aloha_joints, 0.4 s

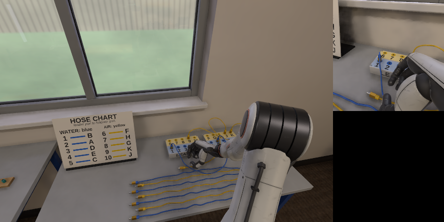R joints 34 25 121 61 54 -101, 559 -91 51, -2 53 -85, 100 4 0, 11, tips 25 44 155, 25 90 157, 9 62 105, -14 57 94, -30 55 85. Torso joints 469. Base. Camera 29 140 775, 82 -15 -56, -18 -98 0
[0.595, 0.444, 2.110, 1.070, 0.940, -1.769, 0.08, 0.025, 0.044, 0.155, 0.025, 0.090, 0.157, 0.009, 0.062, 0.105, -0.014, 0.057, 0.094, -0.030, 0.055, 0.085, 0.469, 0.000, 0.000, 0.000]

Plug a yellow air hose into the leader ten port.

[0.597, 0.441, 2.104, 1.054, 0.947, -1.755, 0.08, 0.025, 0.043, 0.155, 0.024, 0.090, 0.156, 0.009, 0.062, 0.106, -0.014, 0.057, 0.094, -0.030, 0.055, 0.085, 0.468, 0.000, 0.000, 0.000]
